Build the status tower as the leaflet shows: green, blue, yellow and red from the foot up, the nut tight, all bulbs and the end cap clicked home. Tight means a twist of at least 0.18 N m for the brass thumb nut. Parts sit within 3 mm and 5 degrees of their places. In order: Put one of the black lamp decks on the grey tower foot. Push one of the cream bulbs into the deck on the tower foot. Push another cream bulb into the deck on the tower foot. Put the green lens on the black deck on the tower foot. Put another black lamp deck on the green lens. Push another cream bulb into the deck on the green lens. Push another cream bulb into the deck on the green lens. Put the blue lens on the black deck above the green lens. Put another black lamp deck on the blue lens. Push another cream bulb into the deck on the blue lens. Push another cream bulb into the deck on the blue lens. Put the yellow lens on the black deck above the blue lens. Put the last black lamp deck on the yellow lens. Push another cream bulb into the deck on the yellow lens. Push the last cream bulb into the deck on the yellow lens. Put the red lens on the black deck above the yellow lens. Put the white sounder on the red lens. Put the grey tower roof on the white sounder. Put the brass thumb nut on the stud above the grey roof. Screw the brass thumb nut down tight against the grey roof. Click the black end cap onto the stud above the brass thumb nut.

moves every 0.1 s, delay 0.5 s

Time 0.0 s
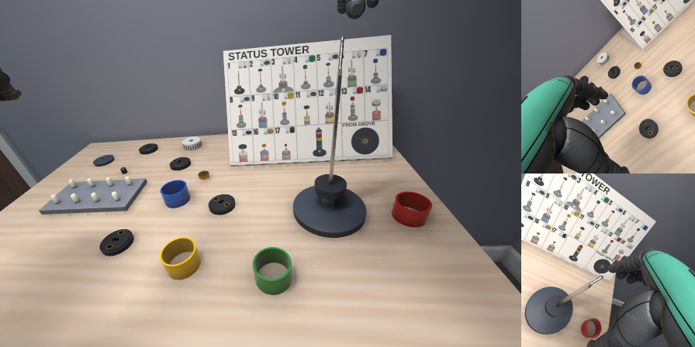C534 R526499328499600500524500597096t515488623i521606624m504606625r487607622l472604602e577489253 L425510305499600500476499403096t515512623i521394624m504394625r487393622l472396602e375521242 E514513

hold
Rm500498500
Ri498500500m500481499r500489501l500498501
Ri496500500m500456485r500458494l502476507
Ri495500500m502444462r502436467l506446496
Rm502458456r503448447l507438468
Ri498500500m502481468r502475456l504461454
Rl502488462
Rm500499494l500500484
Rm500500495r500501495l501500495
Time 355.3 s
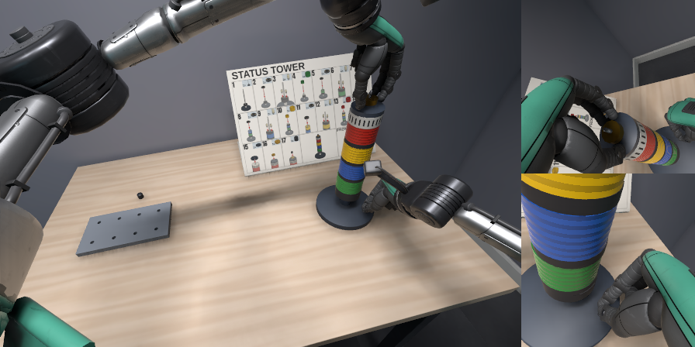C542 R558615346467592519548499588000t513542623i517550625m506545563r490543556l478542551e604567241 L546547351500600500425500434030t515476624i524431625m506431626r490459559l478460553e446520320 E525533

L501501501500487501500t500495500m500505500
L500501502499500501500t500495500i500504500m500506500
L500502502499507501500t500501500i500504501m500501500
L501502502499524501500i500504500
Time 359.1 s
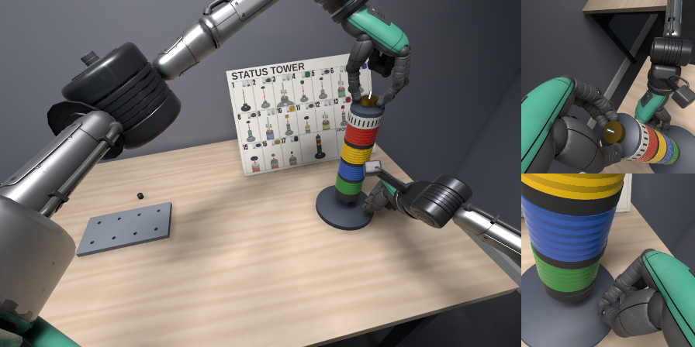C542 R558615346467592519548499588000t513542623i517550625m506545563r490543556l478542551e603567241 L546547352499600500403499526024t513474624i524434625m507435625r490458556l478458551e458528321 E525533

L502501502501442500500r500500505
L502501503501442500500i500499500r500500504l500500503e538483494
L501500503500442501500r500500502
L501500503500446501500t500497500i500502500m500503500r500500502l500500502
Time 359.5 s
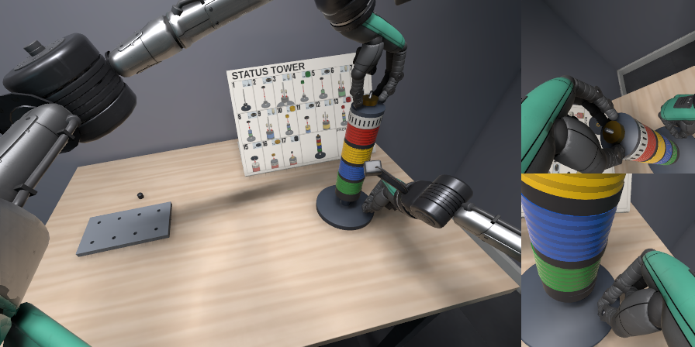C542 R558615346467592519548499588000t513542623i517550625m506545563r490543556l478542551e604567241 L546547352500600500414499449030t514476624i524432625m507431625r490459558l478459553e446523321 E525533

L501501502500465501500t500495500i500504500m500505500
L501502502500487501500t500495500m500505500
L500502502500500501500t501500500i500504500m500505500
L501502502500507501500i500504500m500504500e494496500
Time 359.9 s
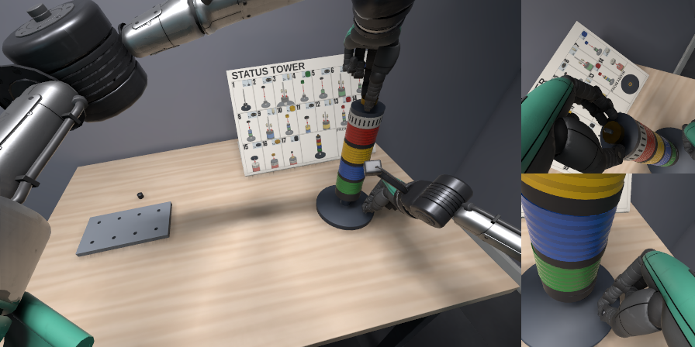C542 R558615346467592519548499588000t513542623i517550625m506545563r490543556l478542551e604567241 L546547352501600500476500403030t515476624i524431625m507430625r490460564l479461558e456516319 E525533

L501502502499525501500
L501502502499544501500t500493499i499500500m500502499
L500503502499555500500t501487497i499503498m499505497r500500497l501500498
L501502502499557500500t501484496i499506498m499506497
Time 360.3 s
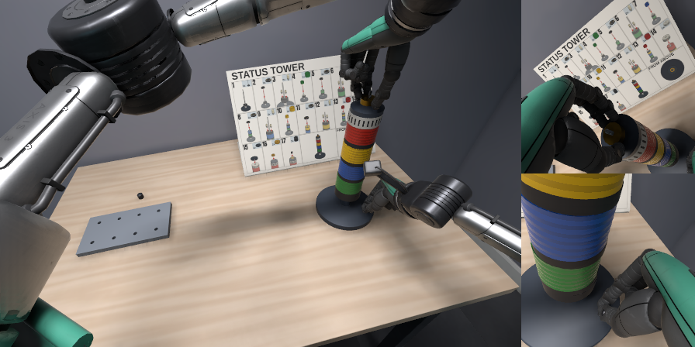C542 R558615346467592519548499588000t513542623i517550625m506545563r490543556l478542551e603567241 L546547352501600500525500403024t514474625i524434625m507435625r490460566l478461559e468514317 E525533

Ri505477488 L502502502500557500500t501484495i499508497m500508496r500500497l501500497e466517505
L502501502500558500500t500482495i499509498m500509497r500500497l501500497
L501501502499558500500t500480493i498510497m500510496
L501501503499557500500t500478493i498511497m500511496r500500497l500500498
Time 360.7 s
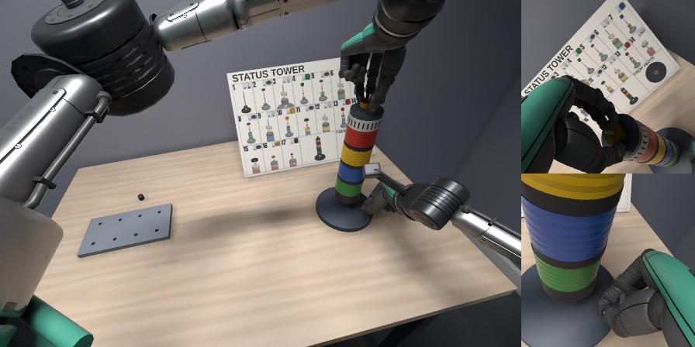C542 R558616347467592519548499588000t513542623i517550625m506545563r490543556l478542551e603568241 L546548352499600500494500400022t515474624i524436625m506437626r490460566l478461559e461515319 E525533

L502502502499557500500r500500497l500500498
L502502502500557500500t500479493l500500498e530508500
L501502502500558500500r500499497l500499498
L501502502500554500500t500480493i499510497m500510496l500499498
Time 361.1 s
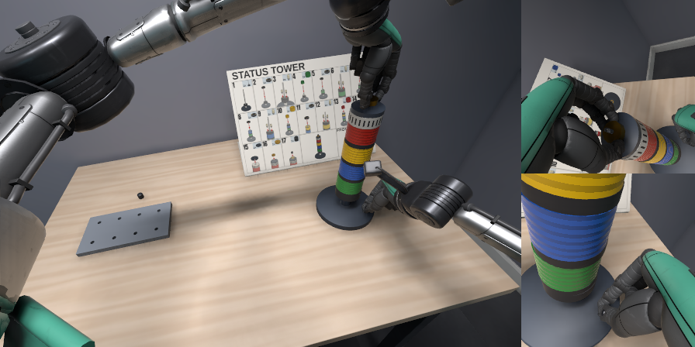C542 R558615346467592520548499588000t513542623i517550625m506545563r490543556l478542551e604567241 L546547352499600501425500434019t516471624i524436625m506438625r490460563l479461556e447521321 E525533

L501502501500536500500
L501502501500516501500t499482494m500509496r500499499l500499499
L500502502500503501500i498508497l500499499
hold
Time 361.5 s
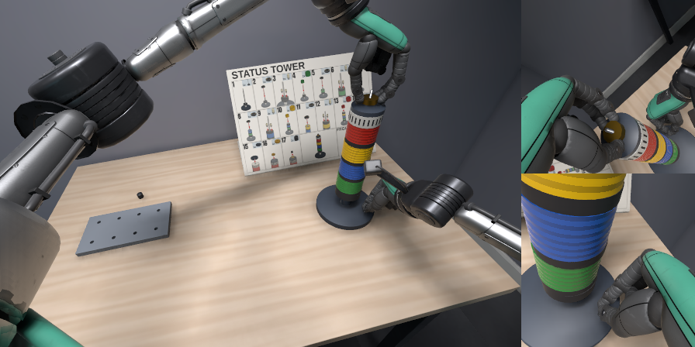C542 R558615346467592519548499588000t513542623i517550625m506545563r490543556l478542551e604567240 L546547352500600500400500507018t516471624i524436625m506438625r490460559l479460554e453527321 E525533

Li498507498m500508497r499499499
Lt500491497i499504499m500504498r500499500
L500501503500497501500t501500500i501500500m500501500r500501500
L500502503500496501500t500501500i501500500m500499500r500501500
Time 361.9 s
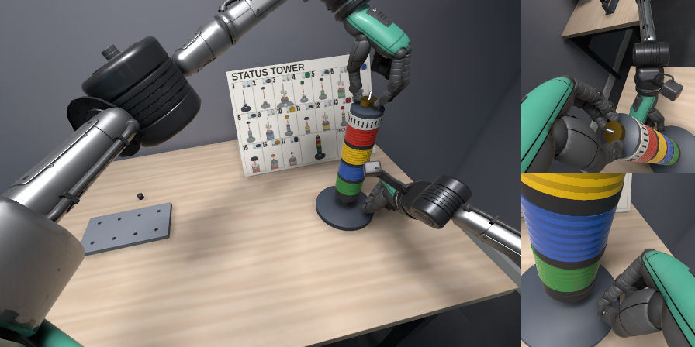C542 R558615346467592519548499588000t513542623i517550625m506545563r490543556l478542551e603567241 L546547352501600500417501556018t515471624i524437625m506438625r490459557l478459552e467526319 E525533

L500502503501496500500t500501500i500499500m500499500
L500502503501485500500t500502500i500498500m500498500
L500502503500465500500t500503500i500497500m500497500e459506507
L500502503500449500500t500503500i500496500m500496500
L500501502500443499500i500498500m500496500r500500501l500501501
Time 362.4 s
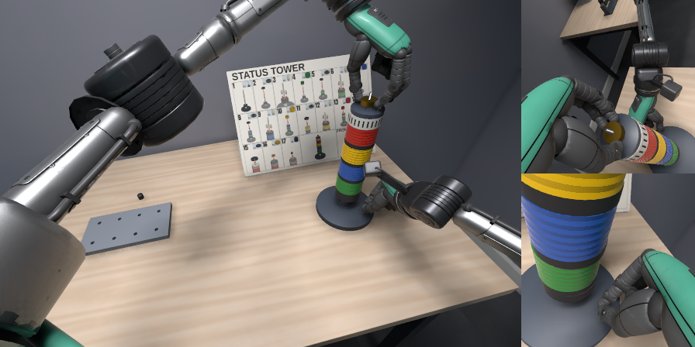C542 R558615346467592519548499588000t513542623i517550625m506545563r490543556l478542551e603567241 L546547352500600500417501556020t515472624i524436625m506437625r490458557l478459551e468526319 E525533

L502500501500443498500r500500502l501502503e467487499
L502500501500443498500r500501506l501502505
L502500501500443499500i499499500m500499500r500501505
L502501501500443499500
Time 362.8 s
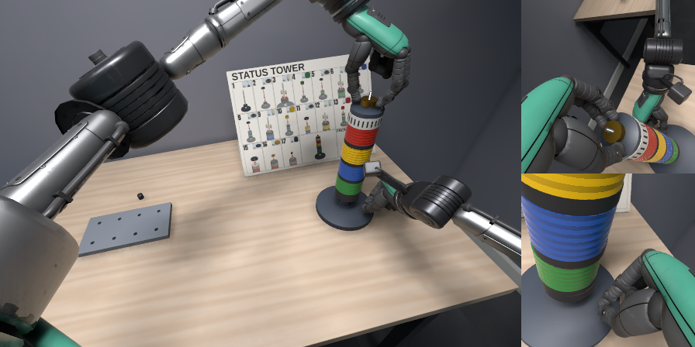C542 R558615346467592519548499588000t513542623i517550625m506545563r490543556l478542551e603567241 L546547352499600501406499535025t515474624i524433625m506435625r490459556l478459551e460527321 E525533

L502501502500443500500r500500502l500500502e525478496
L502501502500442500500r500500502
L502500503500441500500r500500502l500500502
L502501502500442500500r500500502l500500502e551488490
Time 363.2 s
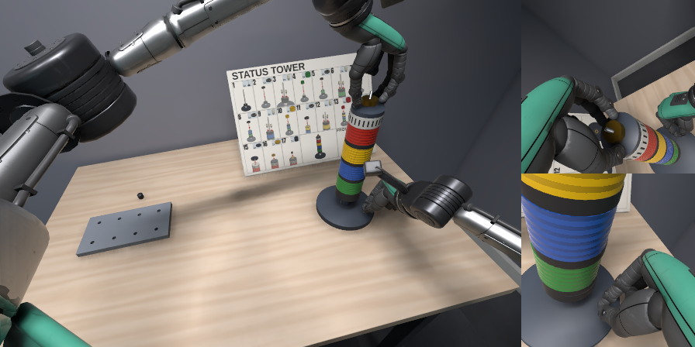C542 R558615346467592519548499588000t513542623i517550625m506545563r490543556l478542551e604567241 L546547352499600500409500458030t515476624i524431625m506431625r490459559l479460554e446523321 E525533

L501500502500455501500t500495500i500504500m500505500r500500502l500500502
L501501501500477501500
L500501502500495501500m500505500
L500502502499502501500t500501500i500504500m500505500
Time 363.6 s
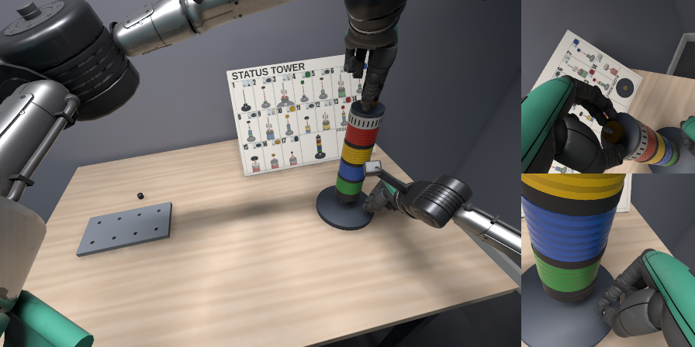C542 R558615346467592519548499588000t513542623i517550625m506545563r490543556l478542551e604567241 L546547352500600500466500406031t515476624i523430625m506430625r490460563l479461557e453515319 E525533

L501502503499515501500
L502502502499535501500i500504500
L501502502499551501500t501494499i500501500m500502499e454508509
L500502501499557500500t501484496i499504498m500506497r500500498l501500498
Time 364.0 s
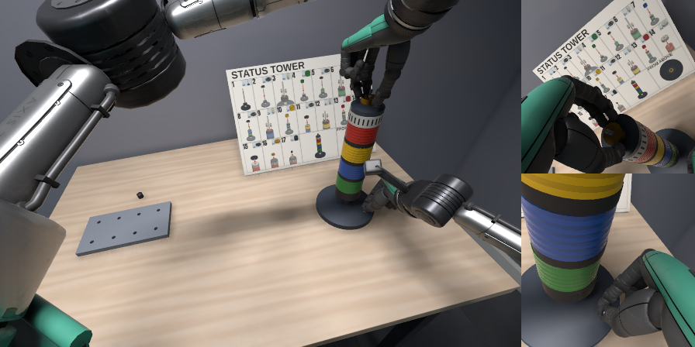C542 R558615346467592519548499588000t513542623i517550625m506545563r490543556l478542551e603567241 L546547352501600501525500403025t515473624i523433625m506434625r490460566l478461559e468512316 E525533

L501501501500558500500t502476493i499509497m500510495r500500497
L502502502500558499500t501477492i499511496m500510495l501499497
L502501502499558499500t501479493i499513496m500511495r500500497e482518503
L502501502499557500500t500486496i499509497m500507497r500500497l501500498
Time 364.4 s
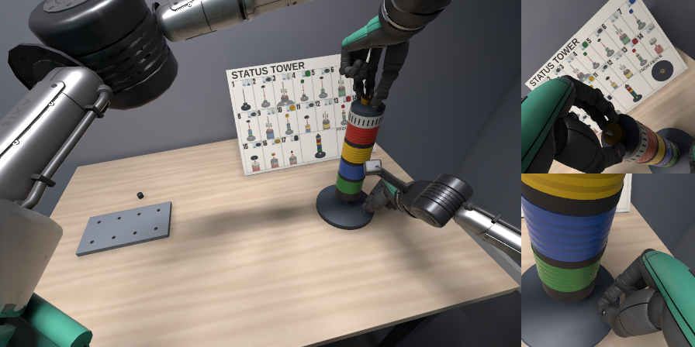C542 R558615346467592519548499588000t513542623i517550625m506545563r490543556l478542551e603567241 L546547352500600500504500400023t515475624i523437625m506437626r490460566l478461559e463513318 E525533

L502501502500557500500t500484495i498510497m500508497l500500498
L502502501500558500500t499481494i498511497m499509497r500500497l500500498
L501502501500558500500t498486496i499509498m500506498l500500498
L501502501500558501500r500499497l500499498
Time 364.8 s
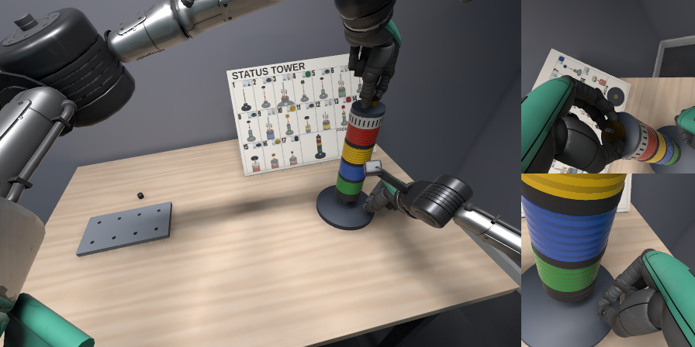C542 R558615346467592519548499588000t513542623i517550625m506545563r490543556l478542551e604567241 L546547352499600500432500427018t516471624i524436625m506438625r490460563l479461557e448519320 E525533

L501502501500546500500t497487496l500499498
L501502500500525500500t498485496i498510497l500499498
L500502501500508500500t498483495m500507497r499499498
Lt499481494i498510497l500499499
